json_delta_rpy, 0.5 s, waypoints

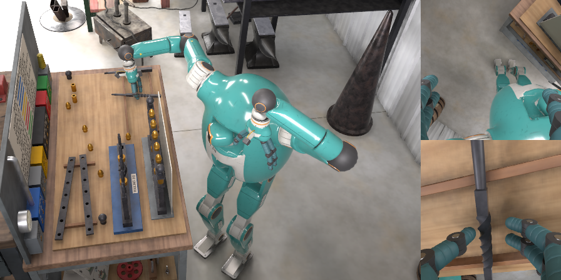R 32 -600 890, -7 17 -98, -77 -64 -6, 37, tips 0 -28 145, 12 26 146, -12 26 146. L 276 208 1275, 0 0 -100, 0 -100 0, 126, tips 0 75 145, 12 -74 147, -12 -74 147. Base. Camera 1212 689 2446, -55 -39 -73, -63 78 6

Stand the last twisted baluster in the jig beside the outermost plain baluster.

{"right": {"position": {"x": 4.6, "y": 6.7, "z": 0.0}, "rotation": {"roll": 0.0, "pitch": 0.0, "yaw": -0.5}, "thumb": {"thumb_x": 0.0, "thumb_y": -0.5, "thumb_z": 0.4}, "index": {"index_x": 0.0, "index_y": 0.4, "index_z": -0.5}, "middle": {"middle_x": 0.0, "middle_y": 0.2, "middle_z": 0.0}}, "left": {"position": {"x": 0.1, "y": -0.1, "z": 0.0}}, "base": {"forward": -0.1, "left": -0.2, "turn_left": 0.0}}
